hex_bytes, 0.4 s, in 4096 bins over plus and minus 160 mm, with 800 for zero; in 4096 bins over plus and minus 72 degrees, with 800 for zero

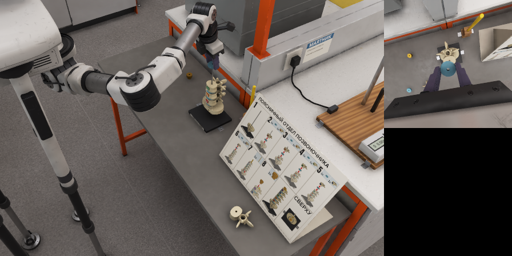R 81 879 1095, 17 98 11, 53 0 -85, 36. Base. Camera 1171, 0 75 66, 100 -1 0

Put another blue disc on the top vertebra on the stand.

7EC8038B0800800800AEF800800800
